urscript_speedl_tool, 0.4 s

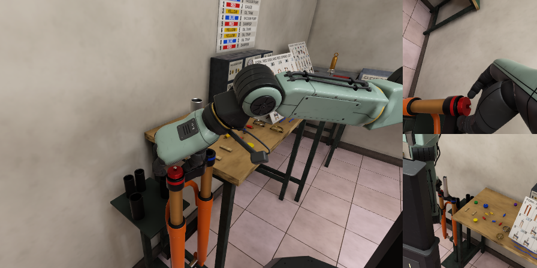R -50 315 405, -16 87 47, -95 0 -32, 24, tips 19 27 149, 20 87 150, 8 53 89, -13 48 79. Base. Camera 622, 2 48 88, 100 -3 0

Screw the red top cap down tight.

speedl(in_tool([0.000, 0.002, 0.000, 0.04, -0.01, 0.09]), a=5)
rq_move(219)
set_thumb([0.002, 0.013, 0.000])
set_index([0.000, -0.013, 0.000])
set_middle([0.000, 0.000, 0.000])
set_ring([0.000, 0.000, 0.000])
set_base([0.000, 0.000, 0.000])
